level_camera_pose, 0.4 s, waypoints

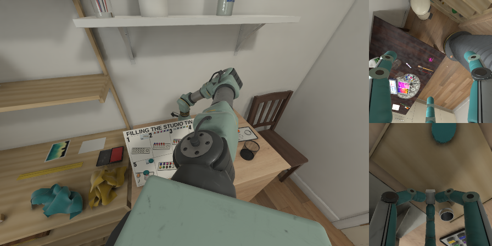R 2 630 611, 0 100 0, 84 0 54, 20, tips 0 -19 133, 16 9 132, -14 8 132. L -465 216 -360, 0 100 0, 27 0 96, 142, tips 0 82 147, 71 -41 147, -71 -41 147. Base. Head -74 42. Camera 682, 0 67 74, 100 0 0
R501657403500600500584500554020t500500500i500500500m500500500 L384554160500600500527500596142t500500500i500500500m500500500 B500500500 E500500

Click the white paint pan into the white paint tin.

R523653402498600501593501537005t500507496i494491494m504497497
